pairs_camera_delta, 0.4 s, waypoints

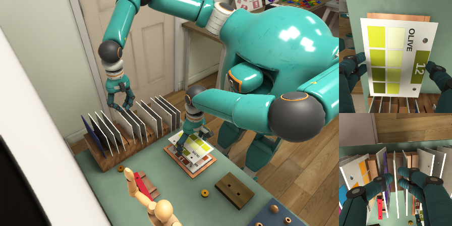R -185 -24 824, 2 73 68, 79 -43 44, 7, tips 0 -13 145, 12 12 146, -12 12 146. L 86 119 804, 1 73 69, -78 43 -45, 101, tips 0 62 145, 12 -57 146, -12 -57 146. Base. Camera 1472, -1 -73 -68

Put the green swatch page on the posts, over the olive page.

R: position x=+0 y=+7 z=+6 rotation rx=-0.1 ry=+0.0 rz=+0.0 grip=-1 thumb thumb_x=+0 thumb_y=+0 thumb_z=+0 middle middle_x=+0 middle_y=+0 middle_z=+0 | L: position x=+0 y=+8 z=+7 grip=-15 thumb thumb_x=+0 thumb_y=-6 thumb_z=+1 index index_x=+0 index_y=+5 index_z=+0 middle middle_x=+0 middle_y=+5 middle_z=+0 | base forward=+0 left=+0 turn_left=+0.0
